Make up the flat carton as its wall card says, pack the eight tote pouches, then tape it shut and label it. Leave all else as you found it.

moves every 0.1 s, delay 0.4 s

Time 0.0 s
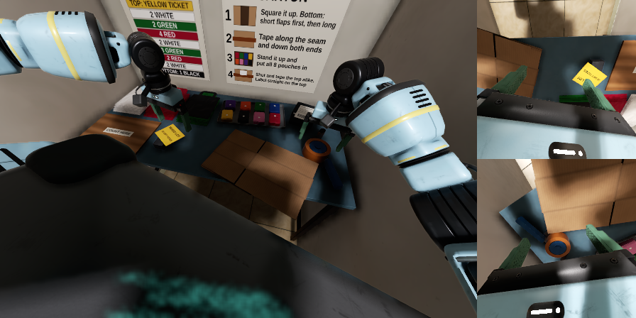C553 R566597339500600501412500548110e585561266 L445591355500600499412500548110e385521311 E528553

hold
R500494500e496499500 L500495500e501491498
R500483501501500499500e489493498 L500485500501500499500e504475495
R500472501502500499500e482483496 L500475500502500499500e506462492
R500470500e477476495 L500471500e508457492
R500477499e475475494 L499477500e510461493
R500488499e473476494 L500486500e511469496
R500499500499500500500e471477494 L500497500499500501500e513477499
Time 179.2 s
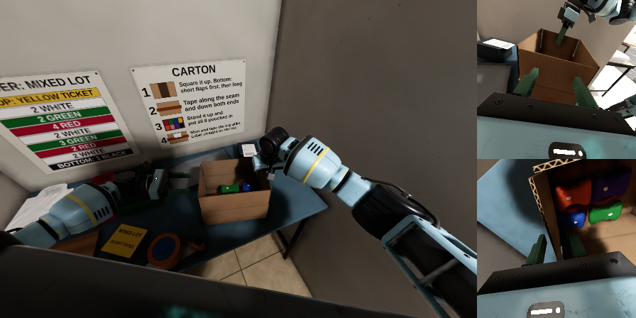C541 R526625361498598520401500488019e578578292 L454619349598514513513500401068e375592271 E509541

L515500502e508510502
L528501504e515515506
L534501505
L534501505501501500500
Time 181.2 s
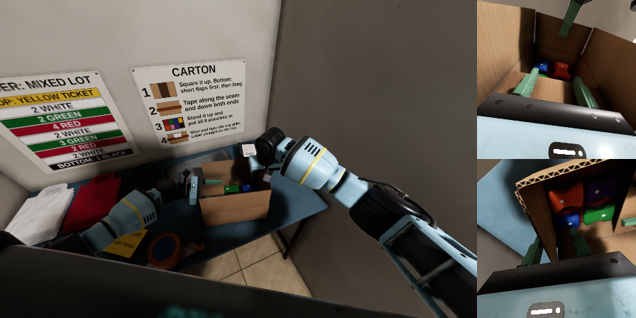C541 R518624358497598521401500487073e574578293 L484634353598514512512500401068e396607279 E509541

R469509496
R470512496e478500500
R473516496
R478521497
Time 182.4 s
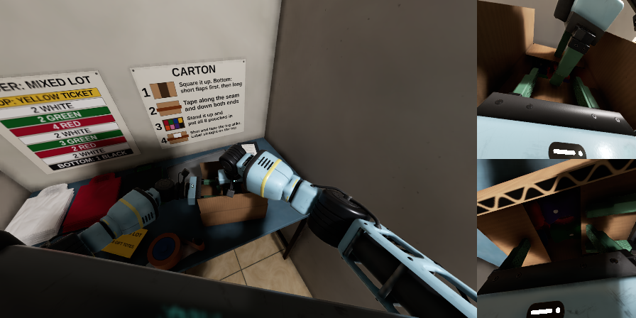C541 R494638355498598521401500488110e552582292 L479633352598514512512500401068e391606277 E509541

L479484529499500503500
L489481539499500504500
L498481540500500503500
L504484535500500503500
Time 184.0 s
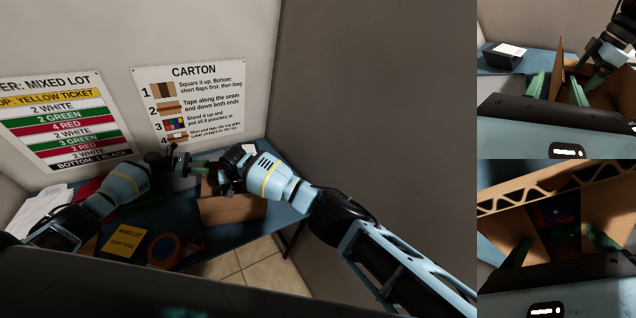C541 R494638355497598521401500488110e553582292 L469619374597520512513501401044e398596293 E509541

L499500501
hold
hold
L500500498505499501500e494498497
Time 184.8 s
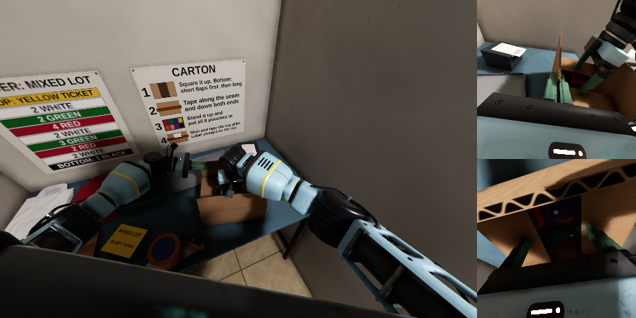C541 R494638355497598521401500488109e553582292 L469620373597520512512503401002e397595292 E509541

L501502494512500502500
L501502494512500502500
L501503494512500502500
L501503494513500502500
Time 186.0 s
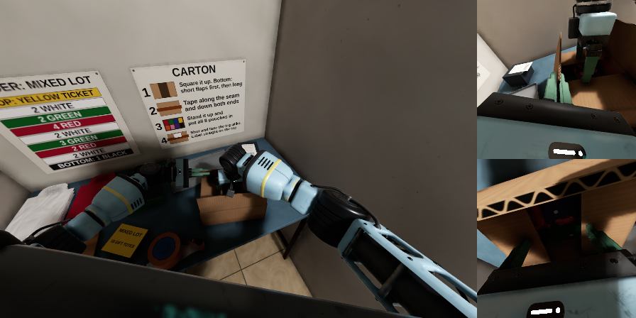C541 R494632355497598521401500487109e553581292 L470622365596517524511553416002e391602280 E509541

R494462471515500502460e521497501 L501507495512501503500
R497476464517500503465 L501507495512501503500
R502492459517500502500 L501507495512501503500
R504506459517500502500 L501508495512500503500
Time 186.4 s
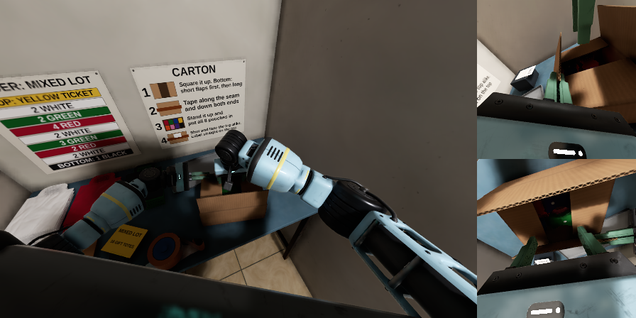C541 R492614348496594533401500487065e561577294 L470623363595515526510566426002e391605276 E509541

R504514465518500503500 L501508496511500503500
R502524482518500503500 L501508496511501503500
R500529501518500502500e509517491 L501508496511501503500
R497522519518500502500e504510495 L501509496512501503500
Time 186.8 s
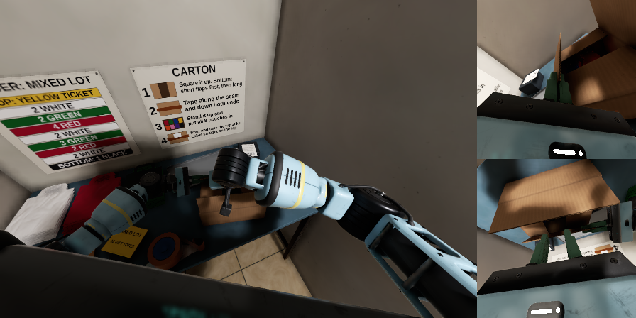C541 R492609330492581559401500487030e571581292 L471626361595512529508580440002e392608273 E509541

R496511530518500502500e501505498 L501509497512501503500
R495506535518500502500e498503498 L501509497511501503500
R496508535518500503500e496505497 L502509496510501503500
R496511535517500502500e494507497
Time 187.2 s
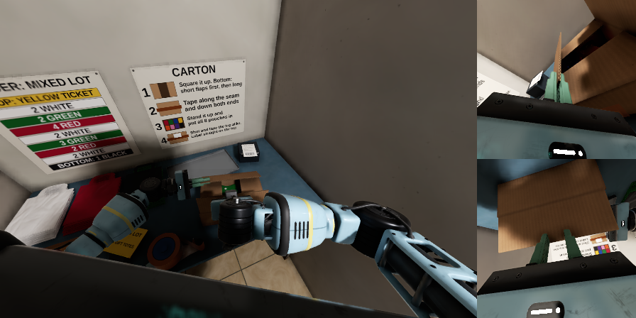C541 R492618331490564576401500487030e575589288 L471628360595509531507588453002e394612270 E509541

R496512535515500502500e491507498
R496509536513501502500e489504499
R497507536511501502500
R497509531508501501500
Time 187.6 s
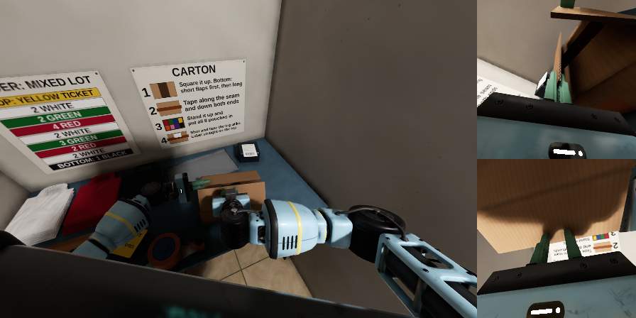C541 R490622344488542590401500487030e573591287 L470630360594506534506594467002e396614268 E509541

R497513522505500501500 L502503497500503501514
R499510511503500500500
R500504505 L501503497499502501500
hold
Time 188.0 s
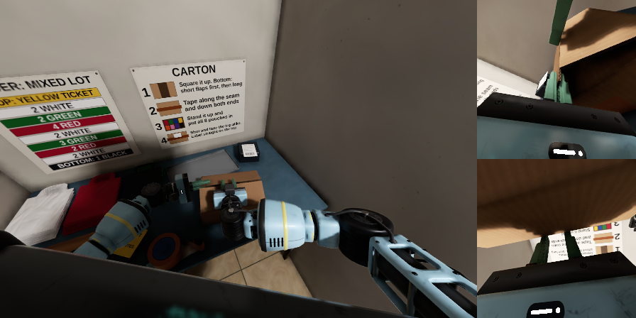C541 R489625358488527596401500487030e568593286 L471630360594506534506594467002e396614268 E509541

L498502499
L484502498
R501505501 L468502496
R501511501500500501500 L458502495e480490492
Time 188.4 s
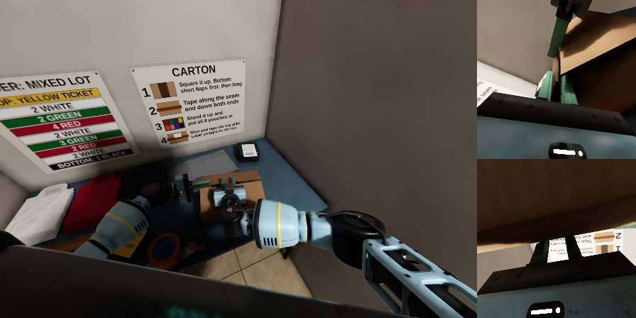C541 R488627361488523596401500487030e566594286 L471630359594507533505594467016e396614268 E509541

R501520501502500501500 L461500495
R501525500502500500500 L476499498
R501525498502500500500e493510495
R501516498e495505497 L500499501
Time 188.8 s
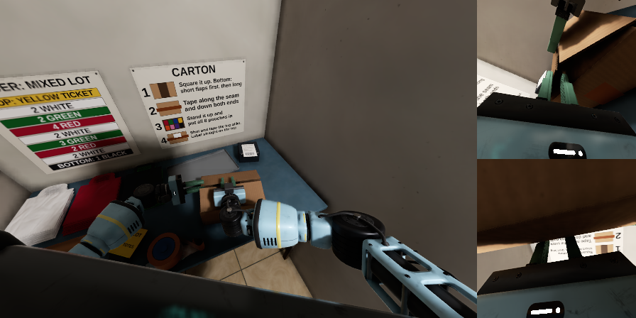C541 R488627361487522597401500487030e566594286 L460631357594507532504594467016e391612266 E509541

R501509498
hold
hold
hold
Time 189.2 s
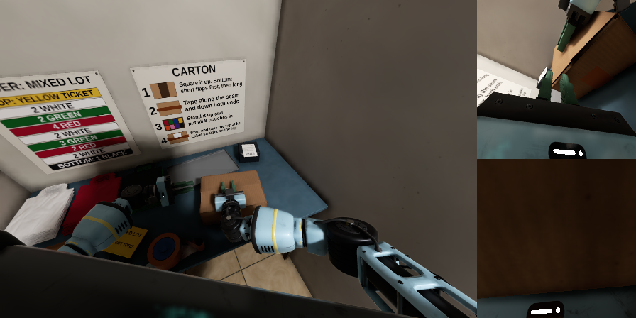C541 R488634361487517598401500487030e563597284 L454631356594507532504594466016e388611264 E509541

hold
hold
L500500501
hold
hold
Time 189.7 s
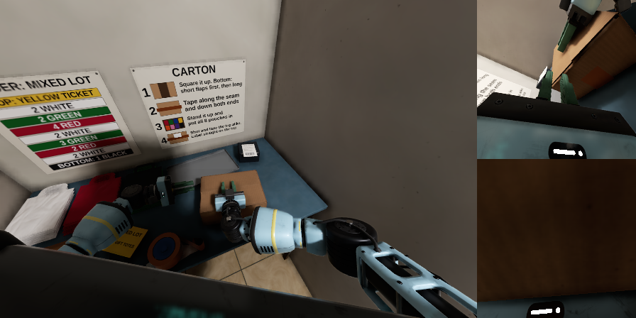C541 R488634362487517598401500487030e563597284 L454631357594507532504594466016e389611265 E509541

R499489500496499499500
R497469501494498499500e511482512
R496455501495498500500e512476515
R498454498495499499500e511476513
R500454494496500499500e510478511
R501456494497500500500e509478509
R501474496
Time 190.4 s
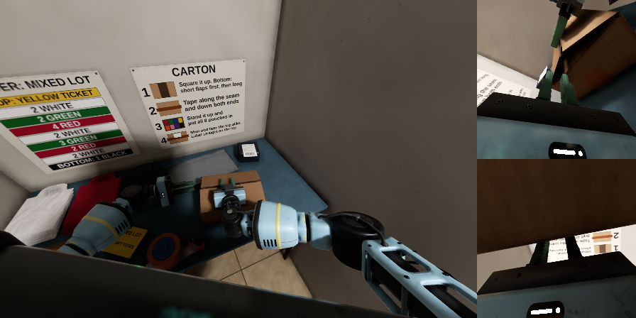C541 R487621361485524596401499484030e567591287 L454631356594507532504594467016e389611264 E509541

R500491498 L500501500
hold
hold
hold
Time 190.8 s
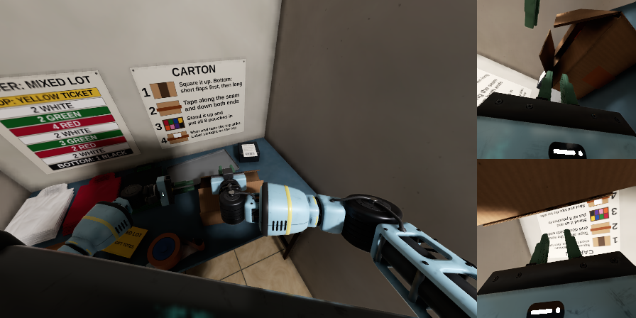C541 R487606359484527595401499484030e571583291 L454630357594507532504594467016e389611265 E509541

hold
R499501501
R499502501
hold
R500501500
hold
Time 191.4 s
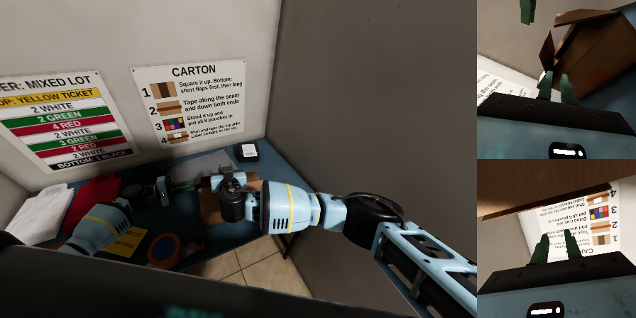C541 R487606359485527595401499484030e571583291 L454631357594507532504594467016e389611264 E509541

hold
R500501500497499500500 L494503487508505509540
R500502500494499500500 L488505475517510517540
R500502499492499500500 L485505470521512521540
R500503498492499499500 L485506469522513521500
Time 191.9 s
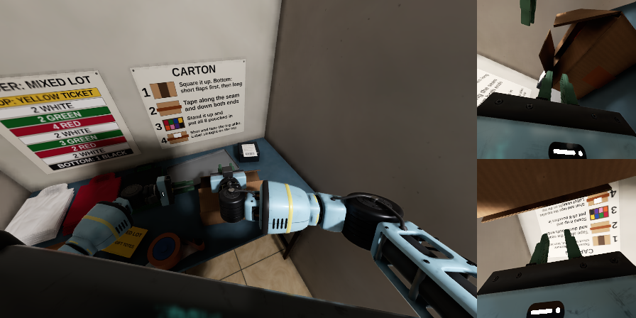C541 R487606359485527595401499484030e571583291 L454631357594507532504594467016e389611264 E509541

R500502499492499500500 L485506470521513521500
R500502500492499500500 L485506471521512521500
R500502500492499500500 L484505472521512521500
R500502499493499500500 L484505472521512520500
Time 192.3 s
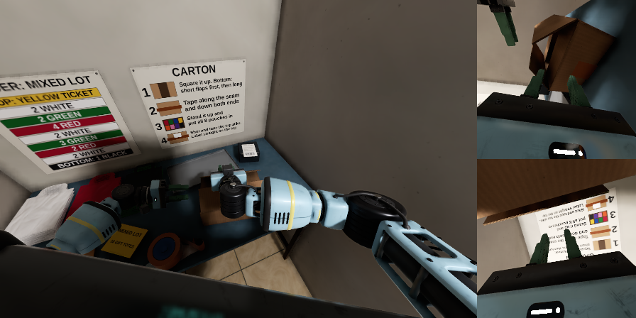C541 R487607359483537591402498483030e572582292 L448633345594526522474597496057e380605259 E509541

R500502499493499500500 L484505472521512520500
R500502499492499500500e501492504 L484505472521513521500e476467482
R500502499492499500500 L483505472521513521500
R500502499492499500500 L483505473520512520500
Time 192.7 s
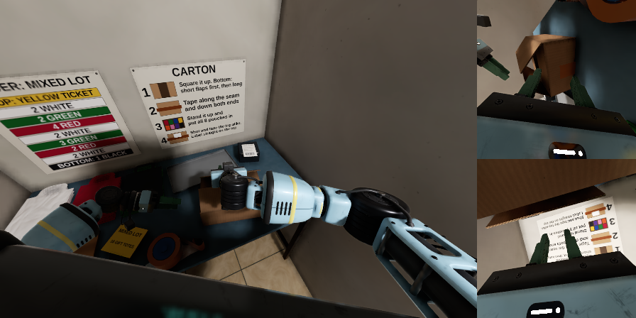C541 R487608359482547586402496481030e572580292 L441636333586548519449580532057e369596251 E509541

R500501499492499500500 L485504474520512520500e485469479
R500501498493498500500 L485503475520512519500e492482472
R500502498493499500500 L484503474520512519500e496490464
R500502499493499500500 L485503475520511519500
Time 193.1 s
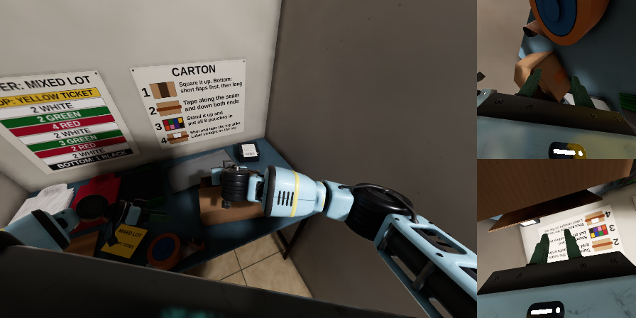C541 R487608358480556580402493481030e572577293 L434638321572566523438547563057e360580242 E509541

R499503499495499500500 L490503483513507513500
hold
L499501500500500501500
hold
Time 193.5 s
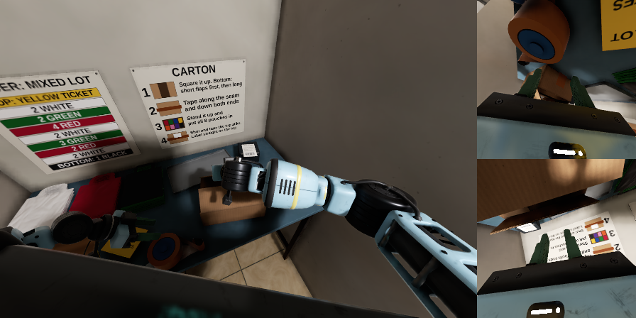C541 R487609357479565573403491479030e572576294 L427639310556576534442506581057e357575229 E509541

hold
hold
hold
L500501499
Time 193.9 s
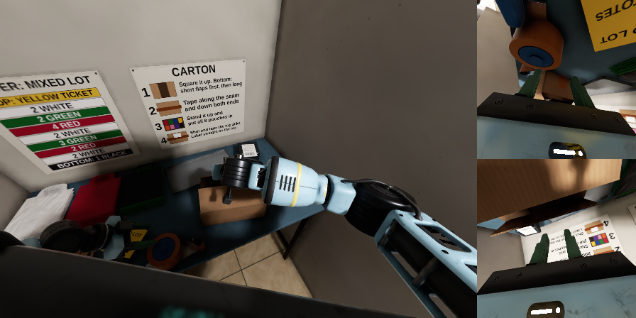C541 R487609357478566572403491479030e572575294 L426639309553577536444500583057e358575226 E509541

R500500500
hold
hold
B497500502
B485497510
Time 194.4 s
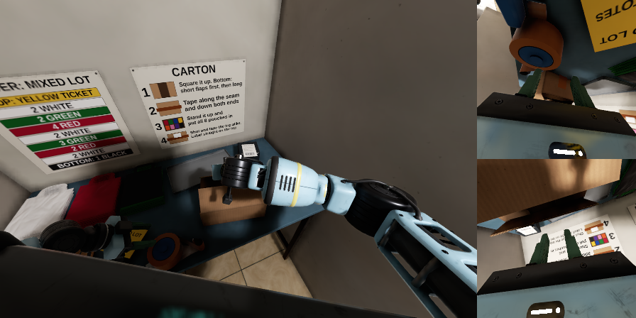C541 R487609357478566572403491479030e572575294 L426640308553577536444500583057e358575226 E509541

B470494520
R500497494 B459491527
B457491528
B465492523
B481496513
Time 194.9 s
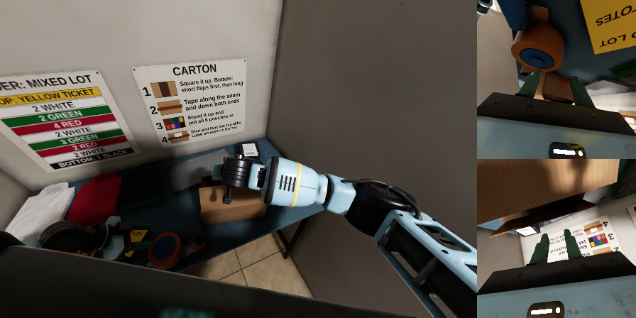C542 R487610357478566572403491479030e572575290 L426640308553577536444501583057e358575220 E509541

R501503506499500500500
hold
hold
hold
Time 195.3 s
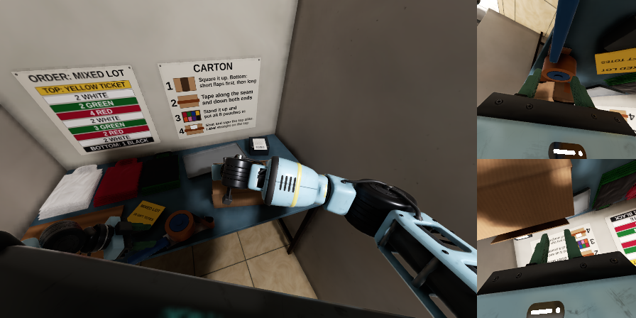C541 R487608358478565573403491479030e572576296 L426639309553576537444500583057e358575227 E509541

hold
hold
hold
hold
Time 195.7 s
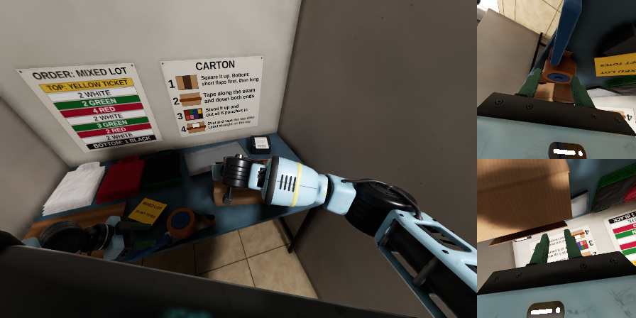C542 R487609357478566572403491479030e572575293 L426640308553577536444500583057e358575225 E509541

hold
L501512499
L502525500
L503531501
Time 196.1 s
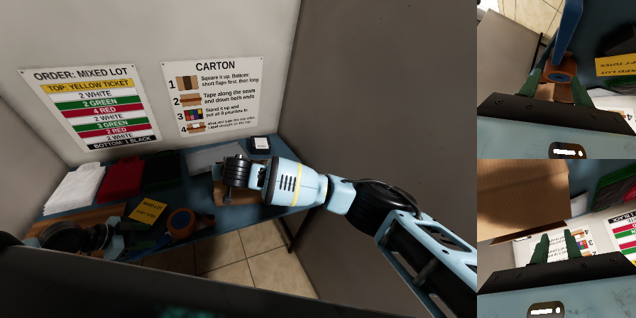C542 R487609357478566572403491479030e572575294 L426640308553577536444500583057e358575225 E509541

L503531500
L503531499
L502528499
L501517500
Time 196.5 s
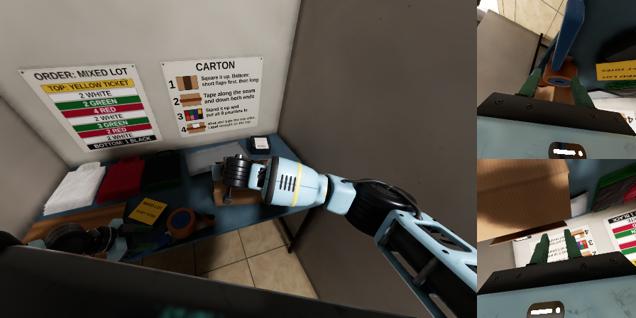C541 R487609357478566572403491479030e572575294 L426646309553577536444500583057e359578228 E509541

hold
hold
L500500499500500501460
L500500500500500500460
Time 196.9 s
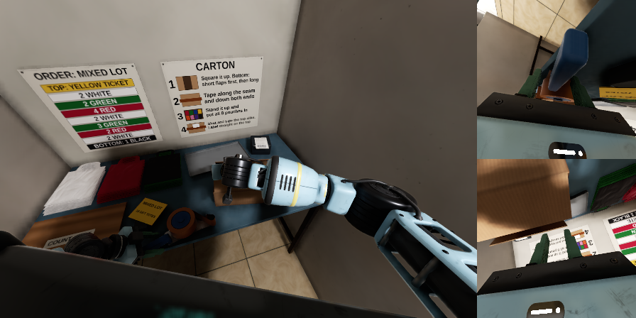C541 R487609357478566572403491479030e572575294 L428659309553576536444500583057e361584229 E509541

L500500500500500500460
L500500500500500500461
hold
hold
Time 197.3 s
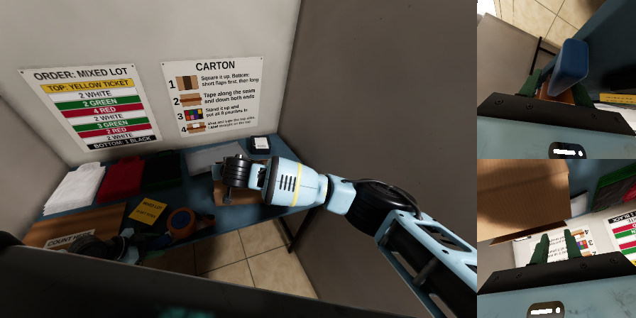C541 R487609357478566572403491479030e572575294 L428659309553577536444500583046e361585229 E509541

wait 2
L500489500
L500478501
L502471502
L502473500
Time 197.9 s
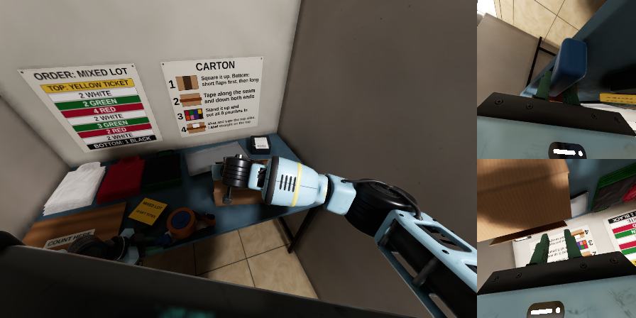C541 R487609357478566572403491479030e572575294 L428659309553577536444500583021e361584229 E509541

L501482500
hold
hold
hold
